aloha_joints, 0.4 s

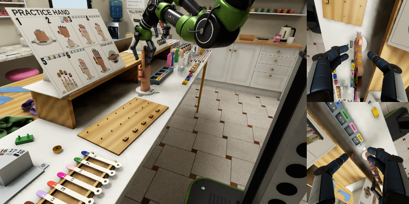R joints 8 15 110 -13 -87 -164, 575 -313 292, -1 0 -100, -89 46 1, 45, tips 0 -31 146, 12 31 147, -12 31 147. L joints -36 23 82 -24 -73 -142, 576 -88 206, 0 0 -100, 100 2 0, 45, tips 0 32 146, 12 -30 146, -12 -30 146. Torso joints 814. Base. Camera 171 727 433, 34 -82 -46, -92 -40 4
[-0.631, 0.409, 1.427, -0.415, -1.272, -2.486, 0.36, 0.000, 0.032, 0.146, 0.012, -0.030, 0.146, -0.012, -0.030, 0.146, 0.133, 0.259, 1.917, -0.225, -1.517, -2.859, 0.36, 0.000, -0.031, 0.146, 0.012, 0.031, 0.147, -0.012, 0.031, 0.147, 0.814, 0.000, 0.000, 0.000]

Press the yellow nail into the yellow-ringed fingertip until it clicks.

[-0.631, 0.395, 1.352, -0.430, -1.188, -2.445, 0.36, 0.000, 0.032, 0.146, 0.012, -0.031, 0.146, -0.012, -0.030, 0.146, 0.133, 0.259, 1.917, -0.225, -1.517, -2.859, 0.36, 0.000, -0.031, 0.146, 0.012, 0.030, 0.147, -0.012, 0.030, 0.147, 0.814, 0.000, 0.000, 0.000]
